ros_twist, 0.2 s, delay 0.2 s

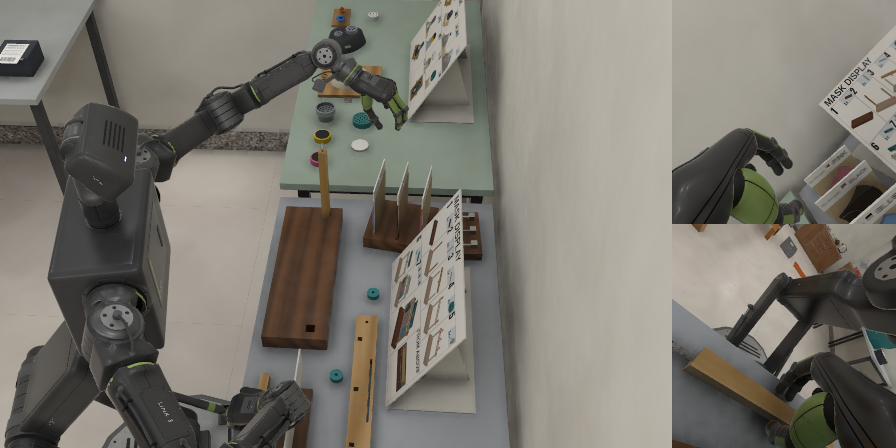R 248 -201 17, 9 26 -96, -94 35 1, 31, tips 15 24 124, 24 70 125, 6 70 125, -10 40 66, -21 39 60. L 621 404 310, 29 -17 -94, -82 47 -34, 37, tips 15 -21 125, 24 -73 126, 7 -72 125, -10 -40 66, -22 -39 60. Base. Camera 386 -1118 1508, 4 71 -71, 99 -10 -4

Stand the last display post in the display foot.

right_twist: {linear: {x: 0.000, y: 0.000, z: -0.002}, angular: {x: 0.00, y: 0.00, z: 0.00}}
right_gripper: {position: 0.016}
right_thumb: {thumb_x: 0.003, thumb_y: 0.041, thumb_z: -0.008}
right_index: {index_x: -0.001, index_y: -0.026, index_z: -0.005}
right_middle: {middle_x: -0.001, middle_y: -0.023, middle_z: -0.005}
right_ring: {ring_x: 0.000, ring_y: 0.000, ring_z: -0.012}
right_little: {little_x: 0.002, little_y: 0.000, little_z: -0.008}
left_twist: {linear: {x: 0.000, y: 0.000, z: 0.000}, angular: {x: 0.00, y: 0.00, z: 0.00}}
left_gripper: {position: 0.037}
left_thumb: {thumb_x: 0.000, thumb_y: 0.000, thumb_z: 0.000}
left_index: {index_x: 0.000, index_y: 0.000, index_z: 0.000}
left_middle: {middle_x: 0.000, middle_y: 0.000, middle_z: 0.000}
left_ring: {ring_x: 0.000, ring_y: 0.000, ring_z: 0.000}
left_little: {little_x: 0.000, little_y: 0.000, little_z: 0.000}
cmd_vel: {linear: {x: 0.000, y: 0.000}, angular: {z: 0.00}}
